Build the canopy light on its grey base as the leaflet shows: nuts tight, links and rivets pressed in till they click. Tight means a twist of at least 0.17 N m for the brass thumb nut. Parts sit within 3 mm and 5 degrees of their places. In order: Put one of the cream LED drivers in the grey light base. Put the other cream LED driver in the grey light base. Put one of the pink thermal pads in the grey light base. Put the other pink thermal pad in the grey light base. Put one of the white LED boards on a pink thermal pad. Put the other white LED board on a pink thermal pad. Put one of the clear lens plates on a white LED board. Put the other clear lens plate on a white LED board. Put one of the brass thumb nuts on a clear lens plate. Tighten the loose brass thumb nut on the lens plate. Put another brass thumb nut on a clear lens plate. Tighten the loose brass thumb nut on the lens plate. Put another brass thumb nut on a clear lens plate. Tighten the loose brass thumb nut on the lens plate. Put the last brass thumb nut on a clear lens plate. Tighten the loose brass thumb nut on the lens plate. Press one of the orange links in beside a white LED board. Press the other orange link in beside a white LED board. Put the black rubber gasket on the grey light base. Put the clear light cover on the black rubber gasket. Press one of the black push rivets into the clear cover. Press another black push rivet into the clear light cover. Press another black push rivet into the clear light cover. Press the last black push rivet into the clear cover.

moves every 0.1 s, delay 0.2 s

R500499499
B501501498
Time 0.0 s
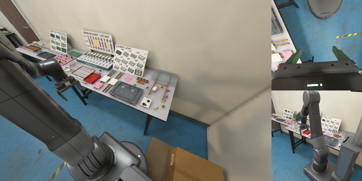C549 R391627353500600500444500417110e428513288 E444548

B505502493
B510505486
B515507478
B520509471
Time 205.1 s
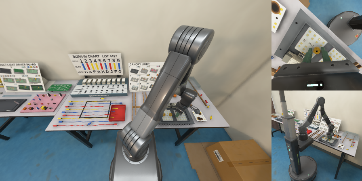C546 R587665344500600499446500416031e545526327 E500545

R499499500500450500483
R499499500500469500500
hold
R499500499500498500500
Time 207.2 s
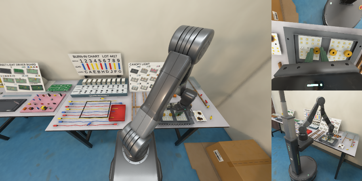C546 R587665344500600499401500510022e545526327 E500545

R499499500500550500500
R499499500500551500500
R499499500500551500500
R499499500500550499500
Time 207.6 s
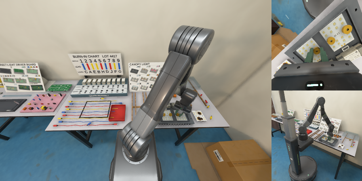C546 R586665344500600499429500571022e545526327 E500545

R499499500500550499500
R499499500500551500500
R499499500500551500500
R499499500500551500500
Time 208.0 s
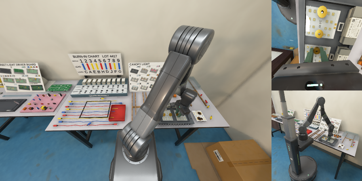C546 R586665344500600500498500600022e545526327 E500545

R499499500500552500500
R500500500500553500500
R500500499500549499500
R499500500500530499500
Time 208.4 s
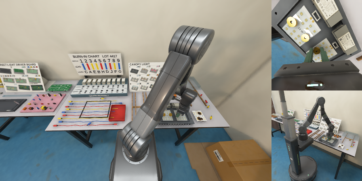C546 R587665344499600500569501572024e545526327 E500545

hold
hold
R499500500
R499500500501503500500
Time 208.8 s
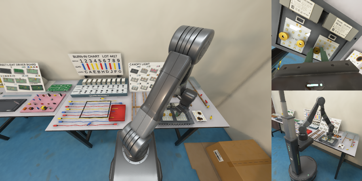C546 R587665344500600500585500552023e545526327 E500545

R499500500501513500500
R499500500500521500500
R499499500500516500500
hold
hold
